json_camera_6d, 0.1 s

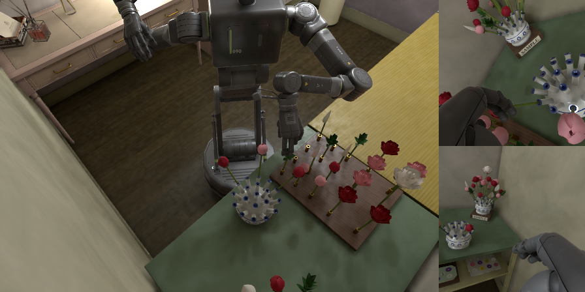R -261 -372 1067, 49 66 57, -4 67 -74, 96, tips 15 -12 123, 21 106 124, 4 106 125, -13 107 122, -28 104 102. L 229 -8 1002, 6 59 81, -12 -80 59, 65, tips 15 -7 124, 24 -87 125, 6 -87 125, -10 -41 66, -22 -39 59. Base. Camera 1092, -3 -55 -83
{"right": {"position": [-0.261, -0.372, 1.067], "rotation": [0.872, -0.339, -0.354, -0.040, 0.670, -0.741], "gripper": 0.096, "thumb": [0.015, -0.012, 0.123], "index": [0.021, 0.106, 0.124], "middle": [0.004, 0.106, 0.125], "ring": [-0.013, 0.107, 0.122], "little": [-0.028, 0.104, 0.102]}, "left": {"position": [0.229, -0.008, 1.002], "rotation": [-0.991, 0.130, -0.019, -0.116, -0.799, 0.590], "gripper": 0.065, "thumb": [0.015, -0.007, 0.124], "index": [0.024, -0.087, 0.125], "middle": [0.006, -0.087, 0.125], "ring": [-0.010, -0.041, 0.066], "little": [-0.022, -0.039, 0.059]}, "base": [0.000, 0.000, 0.000]}

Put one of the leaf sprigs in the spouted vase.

{"right": {"position": [-0.261, -0.372, 1.067], "rotation": [0.872, -0.339, -0.353, -0.040, 0.670, -0.741], "gripper": 0.096, "thumb": [0.015, -0.012, 0.123], "index": [0.021, 0.106, 0.124], "middle": [0.004, 0.106, 0.125], "ring": [-0.013, 0.107, 0.122], "little": [-0.028, 0.104, 0.102]}, "left": {"position": [0.255, -0.001, 1.017], "rotation": [-0.986, 0.155, -0.064, -0.164, -0.817, 0.553], "gripper": 0.066, "thumb": [0.015, -0.007, 0.124], "index": [0.024, -0.087, 0.125], "middle": [0.006, -0.087, 0.125], "ring": [-0.010, -0.041, 0.066], "little": [-0.021, -0.039, 0.059]}, "base": [0.000, 0.000, 0.000]}
